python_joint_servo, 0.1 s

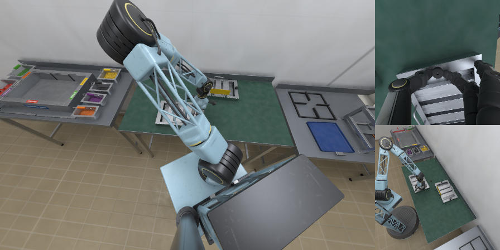R joints -29 46 -60 135 70 42 144, 477 -165 63, 0 0 -100, -66 75 0, 22, tips 0 -23 176, 30 95 177, 0 22 178, -30 94 177. Torso joints 551. Base. Camera 1 173 836, 46 -23 -86, -44 -90 0
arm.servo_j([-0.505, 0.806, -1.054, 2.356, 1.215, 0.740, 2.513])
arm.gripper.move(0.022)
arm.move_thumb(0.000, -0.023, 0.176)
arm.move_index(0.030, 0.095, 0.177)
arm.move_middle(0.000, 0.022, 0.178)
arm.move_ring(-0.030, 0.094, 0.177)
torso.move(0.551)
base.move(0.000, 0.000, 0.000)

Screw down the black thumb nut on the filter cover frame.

arm.servo_j([-0.497, 0.793, -1.039, 2.356, 1.202, 0.725, 2.426])
arm.gripper.move(0.023)
arm.move_thumb(0.000, -0.023, 0.175)
arm.move_index(0.030, 0.094, 0.177)
arm.move_ring(-0.030, 0.095, 0.176)
